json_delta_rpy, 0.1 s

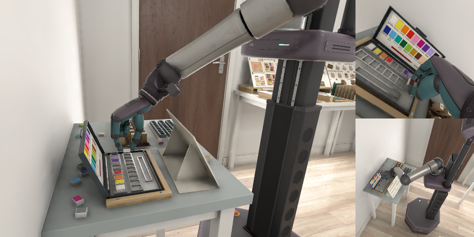R 586 -42 51, 8 2 -100, 99 -12 8, 8, tips 15 29 124, 15 61 126, 7 43 72, -10 41 64, -21 39 58. Base. Camera 774 505 300, -52 -81 -28, -85 53 5

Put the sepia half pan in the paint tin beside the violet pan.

{"arm": {"position": {"x": -0.2, "y": 1.7, "z": -1.0}, "rotation": {"roll": 0.1, "pitch": -0.1, "yaw": -0.6}, "grip": 0.06}}
